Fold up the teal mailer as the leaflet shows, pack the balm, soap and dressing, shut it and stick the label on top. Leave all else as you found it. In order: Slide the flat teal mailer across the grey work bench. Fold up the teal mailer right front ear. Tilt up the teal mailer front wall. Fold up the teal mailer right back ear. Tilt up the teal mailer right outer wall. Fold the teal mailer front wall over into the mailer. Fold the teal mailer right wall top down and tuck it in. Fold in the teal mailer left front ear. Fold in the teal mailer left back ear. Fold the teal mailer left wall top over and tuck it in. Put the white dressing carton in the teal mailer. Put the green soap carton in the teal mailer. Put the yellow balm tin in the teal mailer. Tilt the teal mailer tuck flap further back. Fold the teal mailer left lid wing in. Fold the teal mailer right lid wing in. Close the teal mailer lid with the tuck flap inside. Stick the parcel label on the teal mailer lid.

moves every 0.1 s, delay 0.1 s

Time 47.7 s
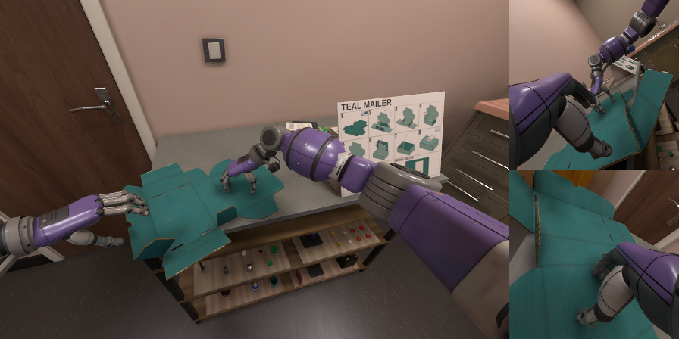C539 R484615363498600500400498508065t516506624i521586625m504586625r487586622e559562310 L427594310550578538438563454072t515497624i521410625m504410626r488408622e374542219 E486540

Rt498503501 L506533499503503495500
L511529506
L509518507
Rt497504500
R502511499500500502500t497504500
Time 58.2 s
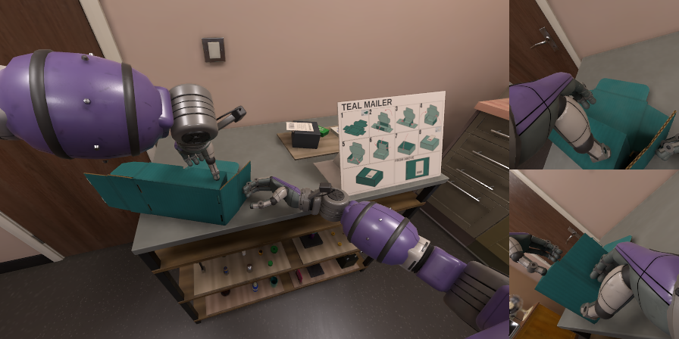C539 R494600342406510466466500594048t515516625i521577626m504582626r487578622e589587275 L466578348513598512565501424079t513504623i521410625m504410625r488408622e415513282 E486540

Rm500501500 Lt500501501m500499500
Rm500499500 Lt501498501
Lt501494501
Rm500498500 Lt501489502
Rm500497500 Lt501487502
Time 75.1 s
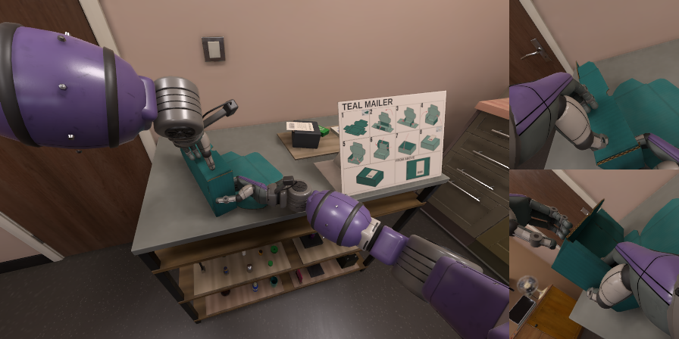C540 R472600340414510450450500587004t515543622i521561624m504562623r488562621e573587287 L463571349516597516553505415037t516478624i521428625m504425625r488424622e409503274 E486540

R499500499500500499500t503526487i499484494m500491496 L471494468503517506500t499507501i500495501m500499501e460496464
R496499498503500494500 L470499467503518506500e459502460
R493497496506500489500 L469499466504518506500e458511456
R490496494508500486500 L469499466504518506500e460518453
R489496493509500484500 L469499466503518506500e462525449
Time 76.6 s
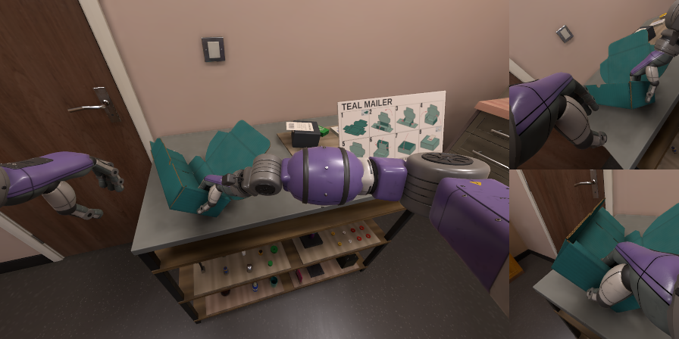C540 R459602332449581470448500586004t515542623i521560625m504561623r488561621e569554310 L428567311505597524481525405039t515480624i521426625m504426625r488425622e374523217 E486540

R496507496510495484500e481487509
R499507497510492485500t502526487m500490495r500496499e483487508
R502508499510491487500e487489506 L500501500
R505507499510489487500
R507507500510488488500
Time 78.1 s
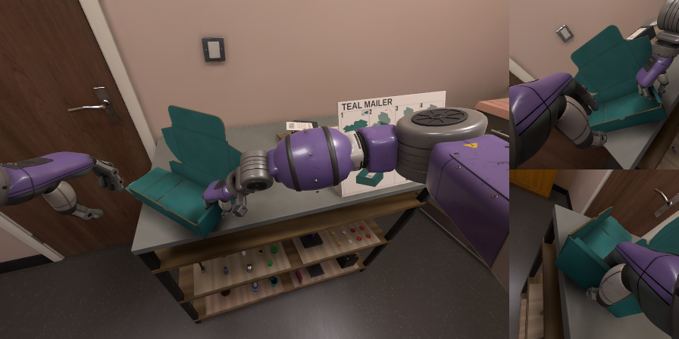C540 R475613337502600507405499531003t516542623i521561625m504559623r488558620e566538313 L428567311505597524482525405039t515480624i521426625m504426625r488425622e374523217 E486540

R515500513502480500500t499524488m501490495e507497498
R515501513502481499500
R514501513501480499500 L502501501
R513500513501480500500 L517505506501498500500
R512500513500480500500 L535512512503496500500
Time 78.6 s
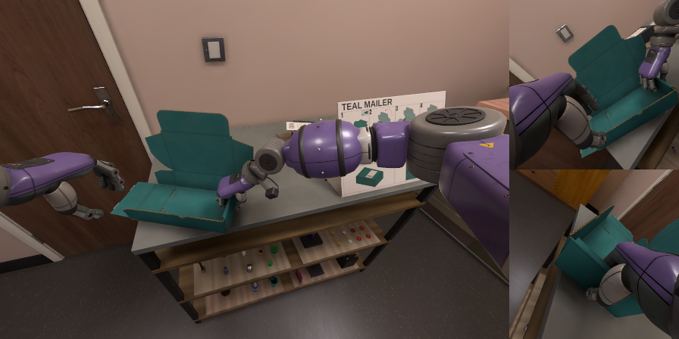C540 R483613344500600510400500496003t516542623i521561625m504559623r488558620e569542312 L429567312505597524482525405039t515480624i521426625m504426625r488425622e374523221 E486540

R511501514500480500500 L547516515504495500500
R509501514501480500500 L550517516505495500500
R509500513501480500500 L550516517505495500500e523498567
R507500513500480500500t498524488m500489494 L549515516505495499500e530502566
R507500513500481500500 L550516516506495499500
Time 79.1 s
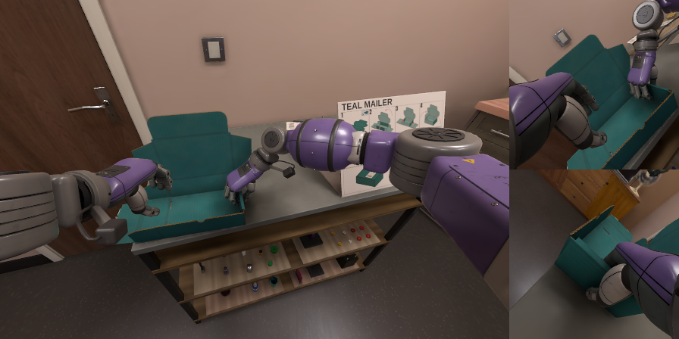C540 R488613351496599509408500461003t516542623i521561625m504559623r488558620e563548313 L453575320502595532490532406039t515480624i521426625m504426625r488425622e384520253 E486540

R506500512501483500500 L551517517506495499500e543515561
R503500508501489500500 L549516517505495499500e547514554
L550516516505495500500e552517549
L550517515505495500500e554521542
L550515516505496500500e555520534
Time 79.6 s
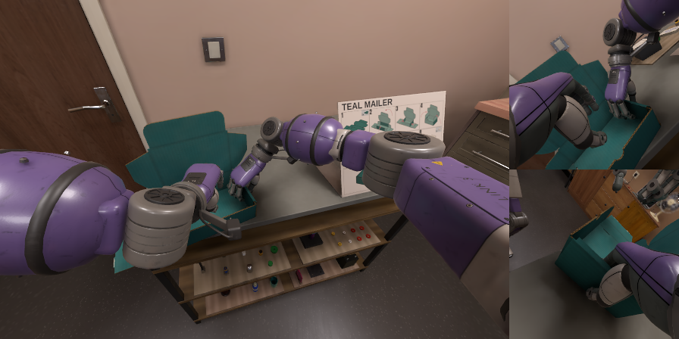C540 R490613355493599508418499443003t516542623i521561625m504559623r488558620e556549314 L480584329499591541500541409039t515480624i521426625m504426625r488425622e410529281 E486540

L548516516505496500500e554520527
Rt498524488m501489493 L545516514504496500500e551521520
L530510509503497499500e534514511
L512504503
hold
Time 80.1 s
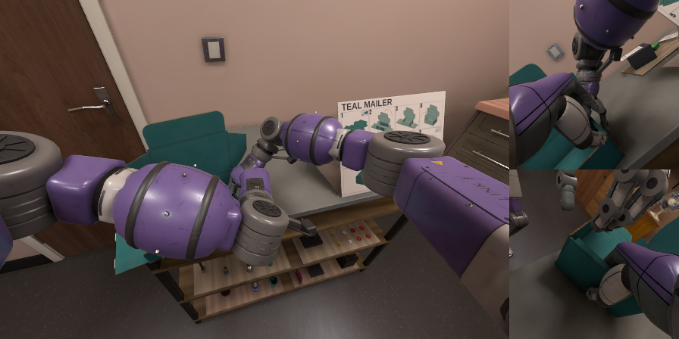C540 R489613355494599508418500443003t516542623i521561625m504559622r488558620e556549314 L500591336497588547506547412039t515480624i521426625m504426625r488425622e431537290 E486540

hold
hold
R501500500
Le498507499
Le494524496
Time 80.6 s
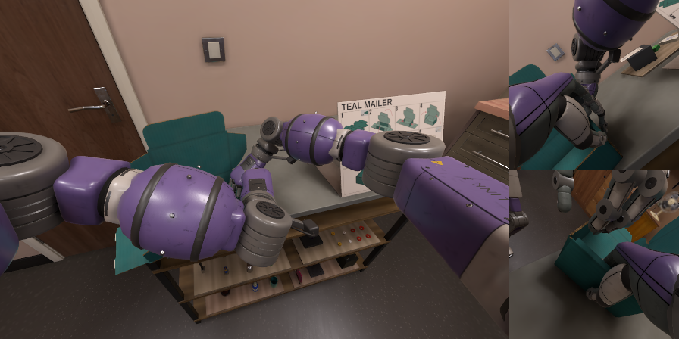C540 R490613355494599508418500443003t516542623i521561625m504559622r488558620e556549314 L500591336497588547506547412039t515480624i521426625m504426625r488425622e431537290 E486540

L500500500e491538492
Le493543490
L500500501e495543488
Le498543486
Le501541484
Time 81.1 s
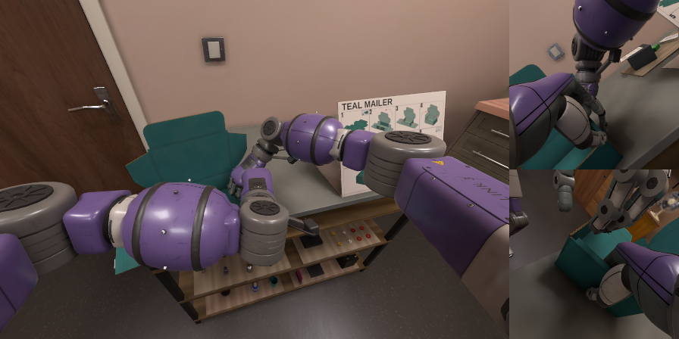C540 R490613355494599508418500443003t516542623i521561625m504559622r488558620e556549314 L500591336497589546506546412039t515480624i521426625m504426625r488425622e427559284 E486540

L499500500e504541482
Le507540481
Le510538480
Le509527485
hold
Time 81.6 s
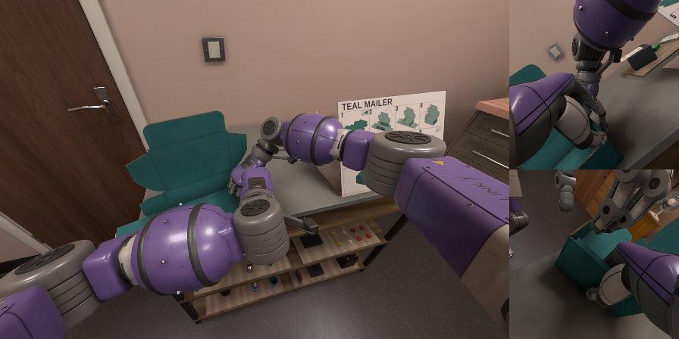C540 R490613355494599508418500443003t516542623i521561625m504559622r488558620e556549314 L500591336497589546506546412039t515480624i521426625m504426625r488425622e431578275 E486540

L500500500
hold
hold
R500501500 L497511498500501500500
L494522496500502500500
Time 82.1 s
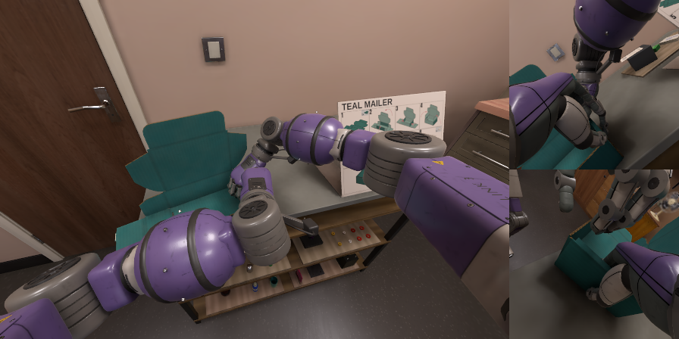C540 R490613355494599508418500443003t516542623i521561625m504559622r488558620e556549314 L500591336497588547506547412039t515480624i521426625m504426625r488425622e431579275 E486540

R500502500 L493525496500502500500
R500502500 L495520497
R500503500 L497516498500501500500
R500503500 L498513499
R500505500 L498514499
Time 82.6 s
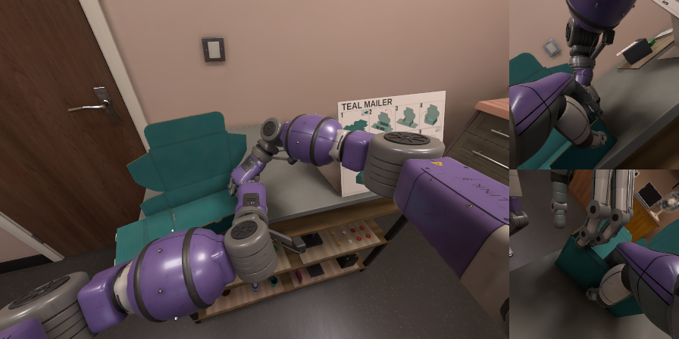C539 R490614356494599509418500443003t516542623i521561625m504559622r488558620e556549314 L497601335499588548503548412040t515480624i521426625m504424625r488425622e427584269 E486540

R500506500 L498517500e498502497
R500507500 L498520501
R500509500 L497522502m500506502
L497522502m500507503
Lm500509503
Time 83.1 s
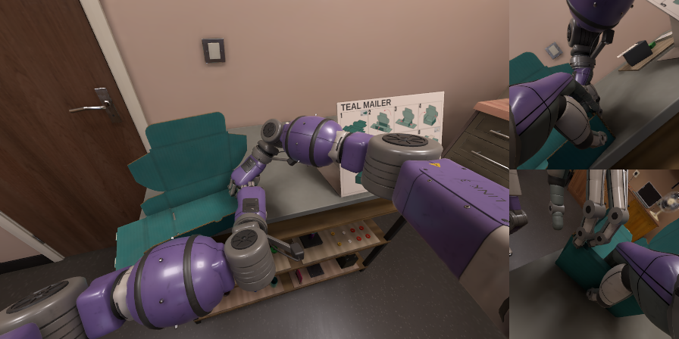C539 R490614356493599509418500443003t515542623i521561625m504559622r488558620e556550315 L497603335499586551503551414043t515481624i521426625m504420623r488425622e426585269 E486540

Lm500511504
L497520503m500512504
Lm500513504
Lm500514503
hold
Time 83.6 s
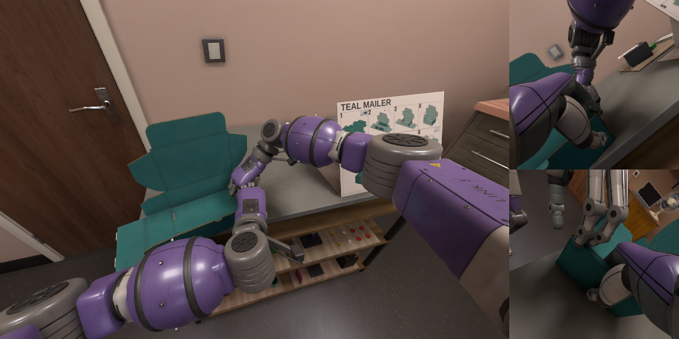C539 R490614356493599509418500443003t515542623i521561625m504559622r488558620e556550315 L497602335499585552503552415042t515481624i521426625m504421625r488425622e426585269 E486540

Lm500515502
Ri499486494r501497499 Lm500516501
R499509501 L497524503m500516501
L497526503m500517500
R500509501
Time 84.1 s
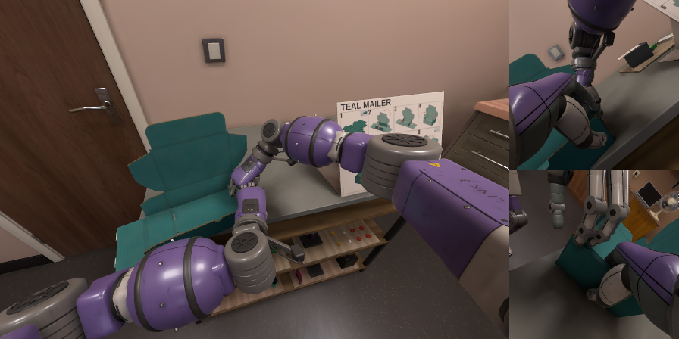C539 R490615356493599509418500443003t515542623i520561624m504559622r488558620e555550315 L497602335499585553503553415042t515481624i521426625m503421626r488425622e426585269 E486540

L496526504m501518500
Lm501519499
Lm501520499
L497524504t500503500i500497500m500517499r500497500
L497513503i500496500
Rt499520491i500489496m501491495r500498499 L498500502
